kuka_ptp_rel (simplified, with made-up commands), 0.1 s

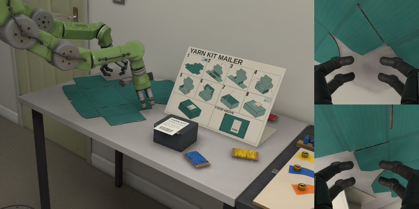R joints -6 20 25 47 155 87 91, 661 -136 26, 30 4 -95, 33 93 15, 46, tips 18 -31 131, 18 31 131, -18 31 131, -18 -31 131. L joints 3 38 13 32 156 70 111, 730 249 29, 38 9 -92, -64 75 -19, 47, tips 18 32 131, 18 -31 130, -18 -31 130, -18 31 130. Torso joints 764. Base. Camera -149 -1330 642, 54 74 -40, 82 -57 5

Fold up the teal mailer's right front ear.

R: PTP_REL {A1 0.36, A2 0.33, A3 -0.08, A4 -0.46, A5 0.80, A6 0.28, A7 -2.04}
R: GRIP(46.8)
L: PTP_REL {A1 -0.49, A2 -0.32, A3 0.38, A4 0.19, A5 -0.63, A6 0.39, A7 -0.64}
L: GRIP(54.0)
L: SET_thumb({thumb_x 0.0, thumb_y 4.0, thumb_z 5.1})
L: SET_index({index_x 0.0, index_y -6.0, index_z 7.6})
L: SET_middle({middle_x 0.0, middle_y -5.0, middle_z 7.6})
L: SET_ring({ring_x 0.0, ring_y 6.0, ring_z 7.6})
